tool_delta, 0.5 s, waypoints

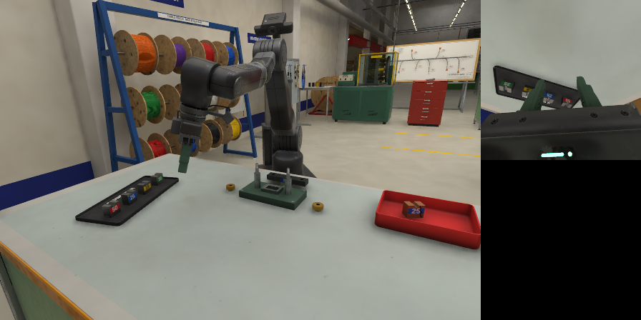R -158 211 656, -30 95 3, 16 8 -98, 52. Base. Camera 1257, -1 30 95, 100 5 0

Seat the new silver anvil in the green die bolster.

R376452572509492544500 B500500500
